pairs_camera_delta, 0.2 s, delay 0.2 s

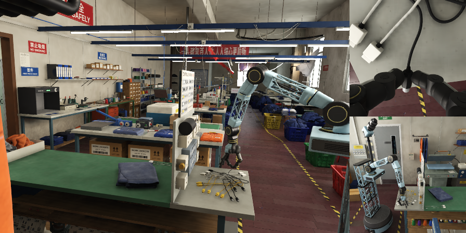R 450 374 1911, 8 99 15, -87 -1 49, 8, tips 0 -17 175, 30 95 176, 0 15 177, -30 94 176. Base. Camera 702, 3 -99 -15

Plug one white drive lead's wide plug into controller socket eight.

position x=+11 y=+21 z=-3 rotation rx=-0.2 ry=+5.4 rz=+0.8 grip=-8 thumb thumb_x=+0 thumb_y=+11 thumb_z=-5 index index_x=+0 index_y=+1 index_z=+0 middle middle_x=+0 middle_y=-16 middle_z=-7 ring ring_x=+0 ring_y=+1 ring_z=+0
